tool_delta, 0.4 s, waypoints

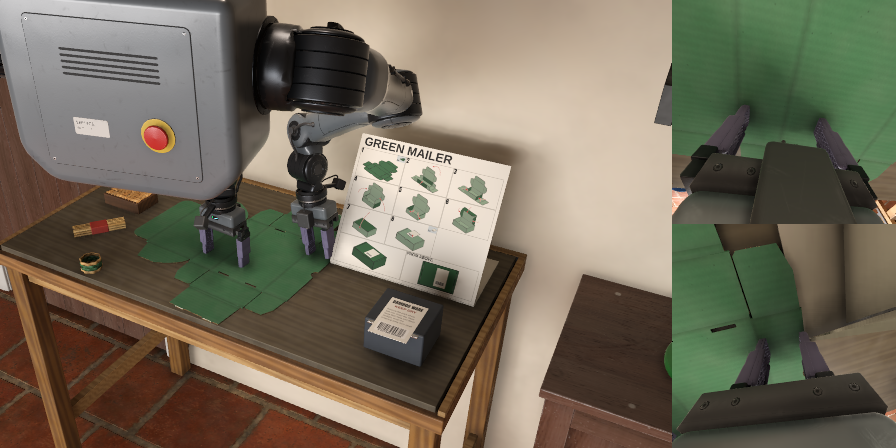R -20 890 1349, 14 99 -9, 84 -16 -52, 42. L -234 897 1339, 1 100 1, 85 0 -53, 94. Base. Camera 927, 1 52 85, 100 -2 0

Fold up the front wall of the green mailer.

R496506503497500500502 L495498510500499501501 B500500500
